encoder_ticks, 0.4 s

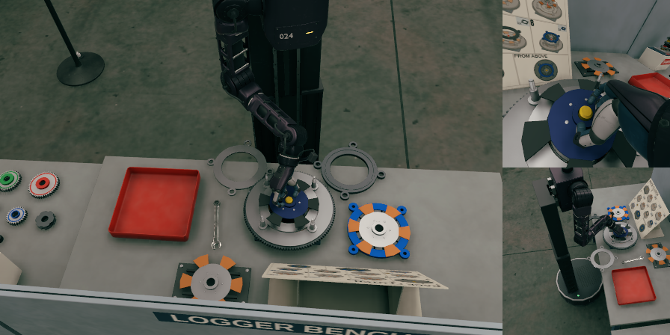R joints -10 5 -31 97 -42 -67 109, 385 -75 932, 37 23 -90, 52 -86 0, 23, tips 12 15 92, 14 64 92, 5 38 53, -9 36 47, -18 35 43. Torso joints 930. Base. Camera 1127 -199 2170, -58 2 -81, 13 99 -7
1933,2100,1695,3155,1568,1286,3287,23,12,15,92,14,64,92,5,38,53,-9,36,47,-18,35,43,930,0,0,2048

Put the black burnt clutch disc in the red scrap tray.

1928,2104,1694,3271,1591,1205,3214,8,17,43,78,19,38,77,5,38,53,-9,35,47,-18,34,43,931,0,0,2048
